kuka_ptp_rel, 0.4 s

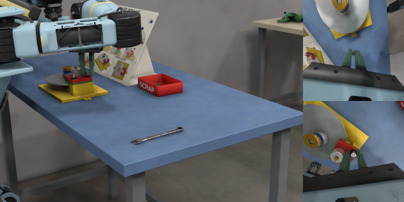R joints 121 25 -87 118 -86 92 -134, 395 -58 89, 0 1 -100, 73 -68 0, 21. L joints 134 49 -92 130 104 -91 138, 378 182 134, 0 0 -100, -83 55 0, 12. Torso joints 387. Base. Camera -326 -1636 533, 50 81 -31, 84 -54 -2

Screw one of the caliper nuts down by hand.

R: PTP_REL {A1 0.00, A2 -0.01, A3 -0.01, A4 -0.02, A5 -0.01, A6 -0.01, A7 0.94}
R: GRIP(0.0)
L: GRIP(0.0)
